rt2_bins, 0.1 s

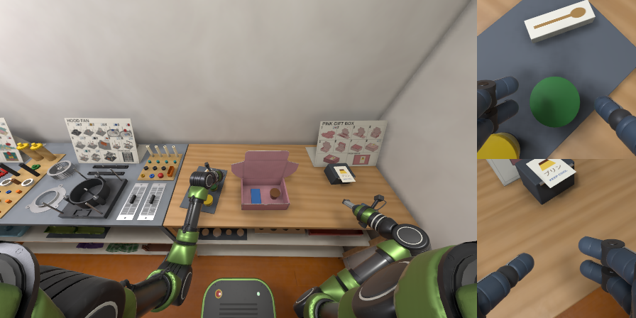R 425 -508 192, 67 -32 -67, -47 -88 -5, 40, tips 0 -29 145, 12 28 147, -12 28 146. L 617 149 92, 42 25 -87, 51 -86 -1, 67, tips 0 43 145, 12 -41 147, -12 -41 146. Base. Head 0 48. Camera 112 -1 838, 67 0 -74, 0 -100 0

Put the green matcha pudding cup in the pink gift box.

0 128 128 128 128 128 128 175 128 128 128 128 128 128 128 128 128 128 128 121 128 128 128 117 128 128 128 128 128 128 128 128 128 128 128 128 128 128
